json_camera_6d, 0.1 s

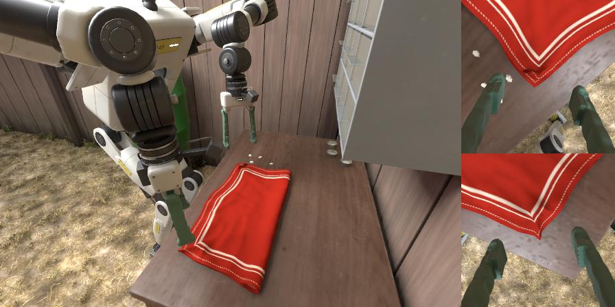R -99 136 472, 11 84 53, 27 49 -83, 80. L 31 -43 763, 7 92 39, -95 18 -24, 80. Camera 463, -3 -86 -51
{"right": {"position": [-0.099, 0.136, 0.472], "rotation": [0.957, -0.236, 0.169, 0.267, 0.490, -0.830], "gripper": 0.080}, "left": {"position": [0.031, -0.043, 0.763], "rotation": [0.291, 0.354, -0.889, -0.954, 0.176, -0.242], "gripper": 0.080}}

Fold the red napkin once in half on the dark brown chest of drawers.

{"done": true}
